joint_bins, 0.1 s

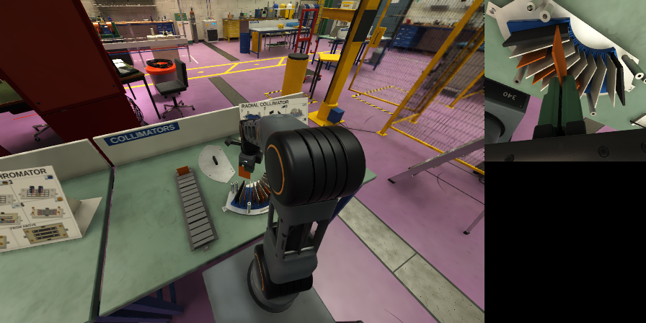R joints 16 3 119 0 58 -57, 403 -98 185, 1 0 -100, 65 -76 1, 1. Torso joints 494. Base. Camera 13 130 675, 63 -32 -71, -45 -89 0

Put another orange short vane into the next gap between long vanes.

143 123 133 128 127 128 1 128 128 128 128
